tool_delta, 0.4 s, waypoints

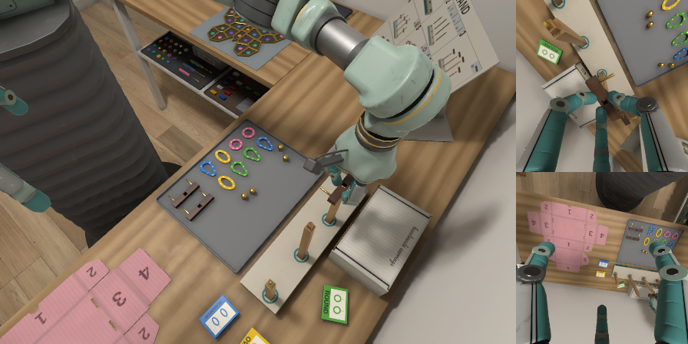R -290 254 167, 0 100 0, 87 0 50, 142, tips 0 -82 147, 71 41 147, -71 41 147. L 144 493 264, -5 100 1, -76 -5 65, 18, tips 0 18 147, 13 -9 146, -14 -9 146. Base. Camera 690, -3 86 52, 100 3 0

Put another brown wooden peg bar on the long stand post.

R500500500500500500500 L500499512500500500485t500489495i498507498m503508497 B500500500
